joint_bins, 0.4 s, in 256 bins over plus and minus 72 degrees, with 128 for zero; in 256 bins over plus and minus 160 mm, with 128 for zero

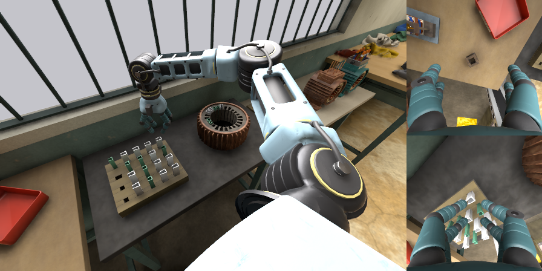R joints 105 51 -111 84 -78 82 -8, 532 -297 157, -2 3 -100, -79 -62 -1, 23, tips 19 -20 131, 19 20 131, -19 20 131, -19 -20 131. L joints 119 52 -107 86 -73 97 -57, 511 295 287, 0 0 -100, 0 -100 0, 112, tips 19 66 131, 19 -66 131, -19 -66 131, -19 66 131. Torso joints 650. Base. Head -49 46. Camera 107 -61 591, 45 -52 -72, -75 -66 0

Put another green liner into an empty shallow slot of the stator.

123 87 129 98 134 128 200 55 128 128 128 128 128 128 128 128 128 128 128 128 128 128 128 128 128 128 128 255 128 128 128 128 128 128 128 128 128 128 128 128 129 128 128 128 128 128
